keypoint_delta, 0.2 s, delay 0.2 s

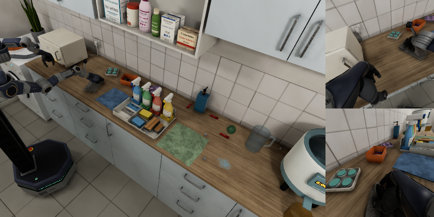R -502 1166 1543, 22 77 60, 94 0 -34, 25, tips 15 19 124, 15 75 126, 7 43 74, -10 41 66, -22 39 60. L -898 1020 1516, 19 93 -33, -56 -17 -81, 25, tips 15 -19 124, 15 -75 126, 6 -44 74, -10 -40 66, -21 -39 60. Base. Camera 1197, 5 70 72, 100 -7 0

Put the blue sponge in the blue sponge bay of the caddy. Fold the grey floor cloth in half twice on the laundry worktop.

R501476497489506494499506493t500500500i500500500m500500500r500500500l500500500 L500500500502501504497499496t500500500i500500500m500500500r500500499l500500500 B500500500
